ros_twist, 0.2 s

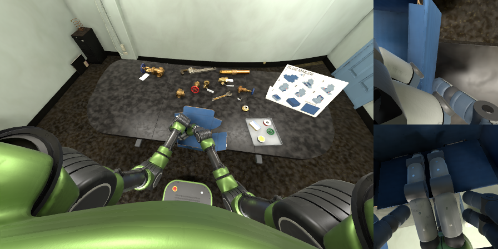R 490 107 840, 6 75 -66, -98 16 10, 59, tips 0 -38 145, 12 38 146, -12 38 147. L 489 120 776, 0 -15 -99, 5 99 -15, 7, tips 0 4 145, 12 -21 144, -12 -21 146. Base. Camera 95 8 1645, 50 6 -86, 13 -99 0

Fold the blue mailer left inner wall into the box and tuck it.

right_twist: {linear: {x: -0.003, y: -0.002, z: -0.015}, angular: {x: 0.00, y: 0.00, z: 0.00}}
right_gripper: {position: 0.062}
right_thumb: {thumb_x: 0.000, thumb_y: 0.000, thumb_z: 0.000}
right_index: {index_x: 0.000, index_y: 0.000, index_z: 0.000}
right_middle: {middle_x: 0.000, middle_y: 0.000, middle_z: 0.000}
left_twist: {linear: {x: 0.000, y: 0.000, z: 0.000}, angular: {x: 0.00, y: 0.00, z: 0.00}}
left_gripper: {position: 0.015}
left_thumb: {thumb_x: 0.000, thumb_y: 0.036, thumb_z: 0.002}
left_index: {index_x: 0.000, index_y: -0.029, index_z: 0.004}
left_middle: {middle_x: 0.000, middle_y: -0.027, middle_z: 0.002}
cmd_vel: {linear: {x: 0.000, y: 0.000}, angular: {z: 0.00}}
